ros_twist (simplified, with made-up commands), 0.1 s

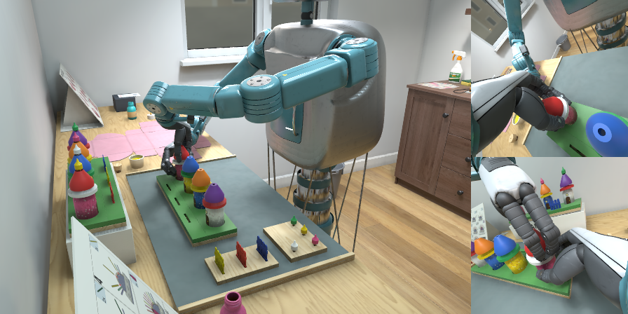R 492 -13 61, 0 87 -50, 100 0 0, 37, tips 16 21 124, 21 73 125, 5 73 125. L 486 -11 111, 0 0 -100, 58 81 0, 46, tips 15 -12 124, 22 -73 125, 4 -74 125. Base. Camera 753 1012 520, -37 -85 -37, -92 40 -1

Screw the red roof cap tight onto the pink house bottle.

right_twist: {linear: {x: 0.000, y: 0.000, z: 0.000}, angular: {x: 0.00, y: 0.00, z: 0.00}}
right_gripper: {position: 0.022}
right_thumb: {thumb_x: 0.000, thumb_y: 0.000, thumb_z: 0.000}
right_index: {index_x: 0.000, index_y: 0.000, index_z: 0.000}
right_middle: {middle_x: 0.000, middle_y: 0.000, middle_z: 0.000}
left_twist: {linear: {x: 0.009, y: 0.001, z: -0.007}, angular: {x: -0.04, y: 0.01, z: 1.83}}
left_gripper: {position: 0.060}
left_thumb: {thumb_x: -0.001, thumb_y: 0.019, thumb_z: 0.000}
left_index: {index_x: 0.000, index_y: -0.039, index_z: 0.000}
left_middle: {middle_x: 0.000, middle_y: -0.040, middle_z: 0.000}
cmd_vel: {linear: {x: 0.000, y: 0.000}, angular: {z: 0.00}}
